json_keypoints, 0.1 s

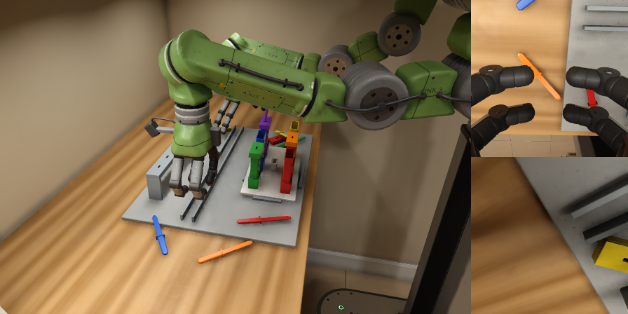R 560 -283 26, -4 -8 -100, 49 87 -9, 126, tips 18 -101 127, 18 102 129, -18 101 130, -18 -102 129. L 513 298 138, 0 0 -100, -1 -100 0, 24, tips 18 20 131, 18 -20 130, -18 -20 130, -18 20 131. Base. Camera 297 865 549, 21 -85 -49, -97 -24 0
{"right": {"points": [564.7, -272.7, 145.3, 524.3, -346.1, 32.5, 595.8, -219.3, 19.1], "thumb": [18.4, -101.0, 127.1], "index": [18.4, 102.0, 128.8], "middle": [-18.4, 100.7, 129.6], "ring": [-18.4, -102.4, 128.6]}, "left": {"points": [513.1, 297.7, 258.5, 512.5, 275.9, 138.5, 512.9, 319.7, 138.5], "thumb": [18.3, 19.9, 130.6], "index": [18.4, -19.9, 130.1], "middle": [-18.4, -20.2, 130.5], "ring": [-18.4, 20.0, 130.9]}, "base": [0.0, 0.0, 0.000]}

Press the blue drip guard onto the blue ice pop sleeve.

{"right": {"points": [562.1, -270.5, 150.5, 519.7, -344.5, 38.8, 592.6, -218.8, 23.4], "thumb": [18.4, -101.1, 127.0], "index": [18.4, 101.6, 128.9], "middle": [-18.4, 100.8, 129.3], "ring": [-18.4, -101.7, 128.9]}, "left": {"points": [513.0, 297.5, 258.6, 512.5, 275.6, 138.6, 512.9, 319.6, 138.6], "thumb": [18.3, 19.5, 130.7], "index": [18.4, -20.6, 129.7], "middle": [-18.4, -21.0, 130.4], "ring": [-18.4, 20.6, 130.3]}, "base": [0.0, -0.1, 0.000]}
